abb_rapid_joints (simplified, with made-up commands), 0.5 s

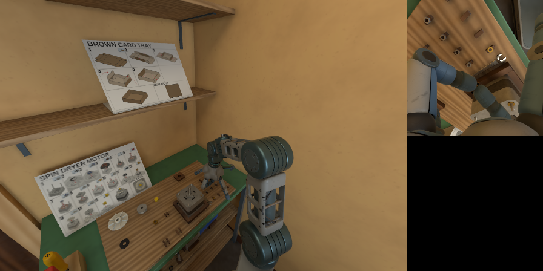R joints 51 -51 8 118 -4 49 -114, 516 -115 105, 10 4 -99, -44 90 -1, 3, tips 0 -11 128, 111 0 149, 0 11 128, -111 0 149. Torso joints 584. Base. Camera 24 129 731, 80 -33 -50, -38 -93 0
MoveAbsJ [50.9,-50.6,7.7,117.5,-3.7,49.1,-113.7], v10, fine, tool0;
g_MoveTo 2.5;
Set_thumb [0.0,-10.6,127.6];
Set_index [110.9,0.0,148.8];
Set_middle [0.0,11.0,128.0];
Set_ring [-110.8,0.0,148.8];
Set_torso [583.8];
Set_base [0.0,0.0,0.0];

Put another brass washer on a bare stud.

MoveAbsJ [40.2,-52.7,11.8,104.3,-0.6,62.8,-110.6], v300, fine, tool0;
g_MoveTo 0.0;
Set_thumb [0.0,-8.8,126.3];
Set_index [109.5,0.0,149.7];
Set_middle [0.0,8.1,125.6];
Set_ring [-109.5,0.0,149.8];
Set_base [0.1,0.0,0.0];
